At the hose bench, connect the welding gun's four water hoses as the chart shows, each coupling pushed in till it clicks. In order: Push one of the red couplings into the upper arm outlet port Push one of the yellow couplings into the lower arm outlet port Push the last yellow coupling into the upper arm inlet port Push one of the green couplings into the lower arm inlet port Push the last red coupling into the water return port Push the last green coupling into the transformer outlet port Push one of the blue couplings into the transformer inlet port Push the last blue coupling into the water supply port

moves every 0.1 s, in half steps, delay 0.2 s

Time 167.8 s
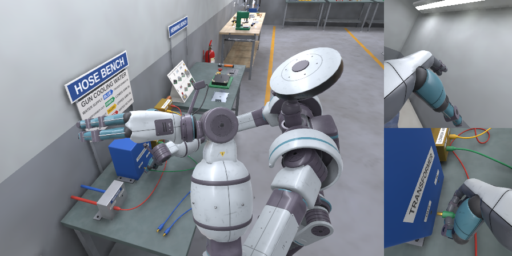C535 R422757509439578489536540584004t524539633i528571636m509556577e534716555 L446578365413528540549541577119t521514652i530370654m506370654e518674306

hold
hold
R496502502500498500500
R492504503
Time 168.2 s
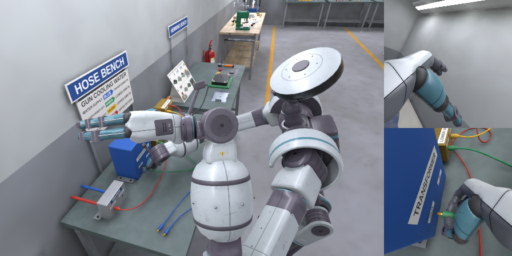C535 R421757509438578490536540584004t524539633i528571636m509557578e534716555 L447578365413528540549541577119t521514652i530370654m506370654e518674306

R490504503498498500500
R490500503
R492500503
R492500503
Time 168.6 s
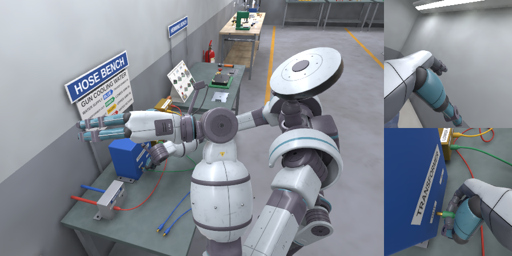C535 R419757510439578488535541584004t524539633i528571636m509557578e534716555 L446578365413528540549541577119t521514652i530370654m506370654e518674306

hold
Rt503511496i502489494
Rt503513495i502487493
Rt503515493i502485491
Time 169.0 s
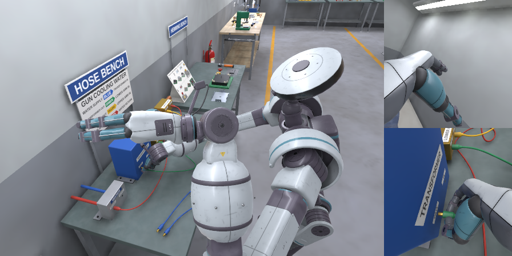C535 R418757510438578488535541584004t524539633i528571636m509557578e533716555 L447578365413528540549541577119t521514652i530370654m506370654e518674306

Rt504518492i502483489
R496498500t504520491i503481488
R496494500t505521490
R496492498i503480488
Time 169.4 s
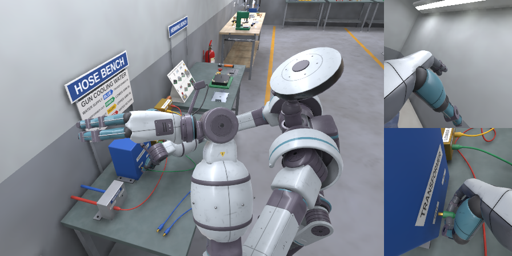C535 R418757510438578488535541584004t523540633i528570635m509557578e533716554 L447578365413528540549541577119t521514652i530370654m506370654e518674306

R494490497
hold
hold
hold
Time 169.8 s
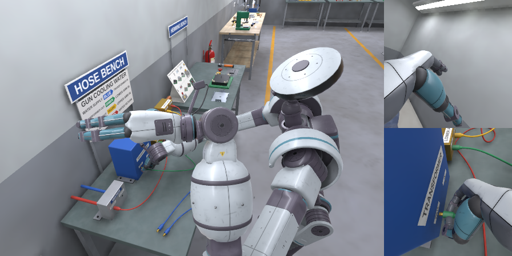C535 R417756510439578488535541584003t524540633i527571635m509557578e533715554 L447578365413528540549541577119t521514652i530370654m506370654e518674306

hold
R494496499
R490496501
R488496501
R488496501
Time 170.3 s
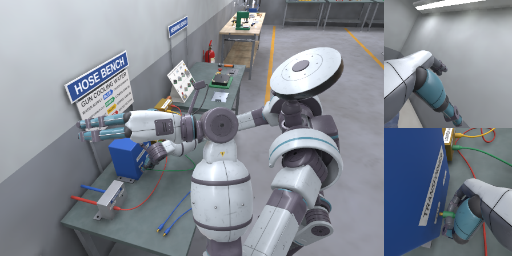C535 R417756510439578488535541584003t524540633i527571635m509557578e532715554 L447578365413528540549541577119t521514652i530370654m506370654e518674306

R488496501
R486498503
R484498503
R482498502
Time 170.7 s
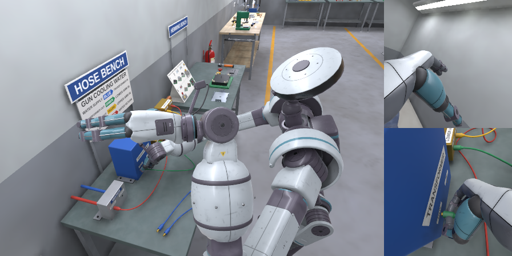C535 R416756510439578488535541584003t523540633i527571635m509557578e532715553 L447577365413528540549541577119t521514652i530370654m506370654e518674306

R480498504t503520490
R482498502500498500500
hold
hold
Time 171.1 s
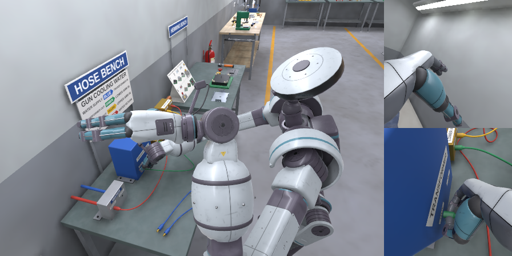C535 R415756511439578488535541584003t522541632i527571635m509557578e531714553 L447577365413528540549541577119t521514652i530370654m506370654e518674306

hold
R490500501
R492500501
R496500500
R498498500
R500498500e497494506
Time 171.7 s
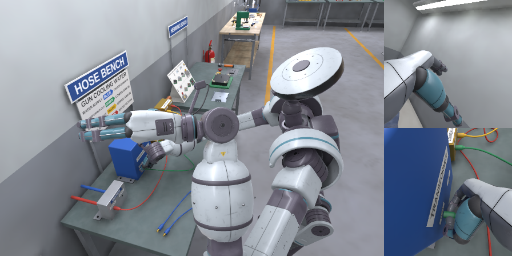C535 R415756511438578488535541584003t522540632i527571635m509557578e532715553 L447578365413528540549541577119t521514652i530370654m506370654e518674306

R502498500
hold
hold
hold
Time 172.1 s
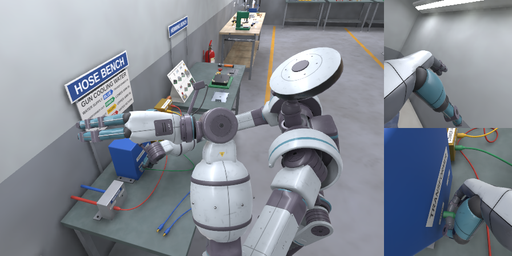C535 R415756511439578488535541584004t522540633i527571636m509557578e532714554 L446578365413528540549541577119t521514652i530370654m506370654e518674306

hold
Rt502511496i502489495
R500500500t500500499i500499500
Rt500499500i500500499
R500498500i500500499
R508486497t500500499i500500499
R519472494i500501500
R531456491t501496500i500504500m500500501
R543448486t501493501i499510499m500499506e506492519
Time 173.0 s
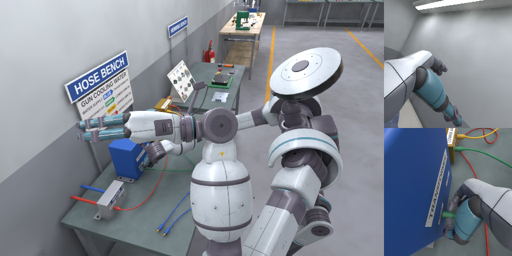C535 R417752510438578488535541584007t522538632i527574636m509557578e532714555 L446578365413528540549541577119t521514652i530370654m506370654e518674306

R552446482t501495501m500497509e508492521
R556450483t501499500i499505499m500498509e510494519
R552456484m500500507
R541462487i500499500m500501506
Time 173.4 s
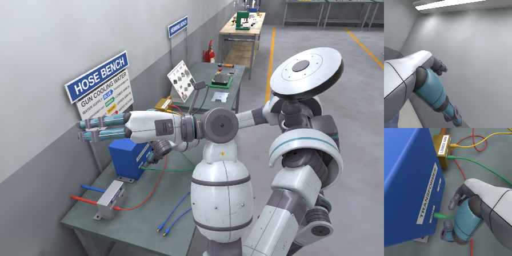C535 R427742507438578488534541585016t523533633i526583635m509554587e534713559 L447578365413528540549541577119t521514652i530370654m506370654e518674306

R525480494t500501500
hold
R500500500
hold
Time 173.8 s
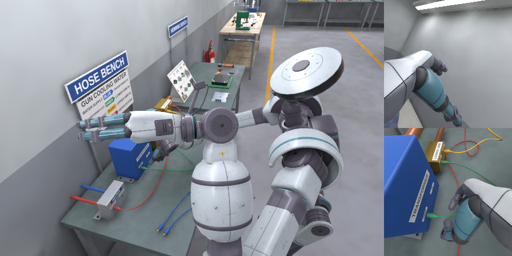C535 R433737505438578488535541585014t524534633i526582635m509555592e535713560 L447578365413528540549541577119t521514652i530370654m506370654e518674306

R500498498500498500500
R503498484504492500500
R509498469506484501500
R514496453508474501500e492490501
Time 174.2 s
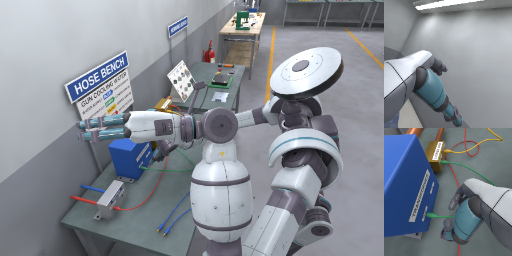C535 R433737504439578487532540586014t524534633i526582635m509555593e535713560 L446578365413528540549541577119t521514652i530370654m506370654e518674306

R517496443510468501500e492486503
R519496437512464501500e490488501
R520494435512464501500e490490499
R520496435512464503500e492490499
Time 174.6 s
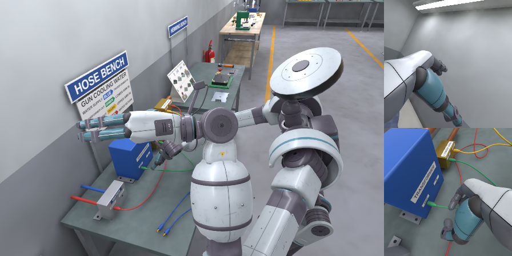C535 R436736492442579480513533593014t524534633i526582635m509555593e534711560 L447578365413528540549541577119t521514652i530370654m506370654e518674306

R518494435512464503500e492488499
R518496435510462505500e494488499
R520496435510462505500e494488501
R519496437509464507500e494490501
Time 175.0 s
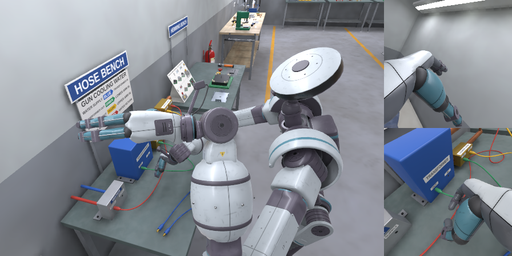C535 R440735478446580472486525596014t524534633i526582635m509555593e531708560 L447578365413528540549541577119t521514652i530370654m506370654e518674306

R519496437507464507500e492490499
R520496435507464507500e492490501
R518494435507462509500e492488499
R517498437507462509500e494490499
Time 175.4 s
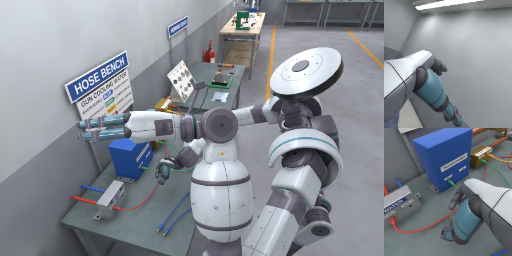C535 R445734462452579463457516589014t524534633i526582635m509555593e529706559 L447578365413528540549541577119t521514652i530370654m506370654e518674306

R520500435507464509500e496490500
R520510431505464510500e496498496
R520526427503464510500e499506492
R522550426503466508500e501520486
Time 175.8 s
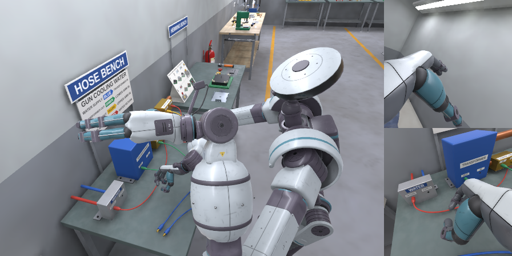C535 R449735450457579456437508577014t524534633i526582635m509555593e528704558 L447577365413528540549541577119t521514652i530370654m506370654e518673306

R520562427503470508500e504526480
R519570437501478506500e506532476
R517568447499484506500e508532477
R513560461498488504500e508528481
